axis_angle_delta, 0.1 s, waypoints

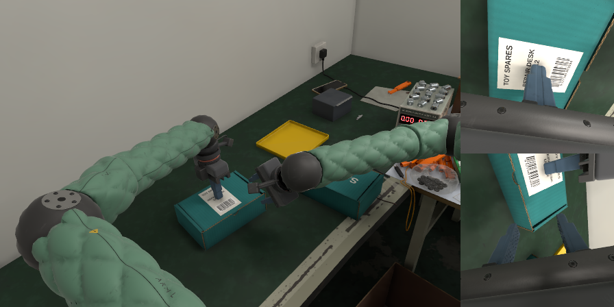R 704 -145 898, 71 -3 -71, 70 -4 71, 56. L 829 -92 838, -13 1 -99, -99 6 13, 0. Base. Camera 158 338 1557, 65 -48 -59, -65 -76 -10

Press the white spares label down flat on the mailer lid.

right position: -0.4 -6.7 2.3; rotation: -0.63 0.65 -0.42 0.3; gripper: 7.7
left position: -1.2 0.1 0.2; rotation: 0.18 0.71 0.68 0.2
base: 0.0 0.0 0.0
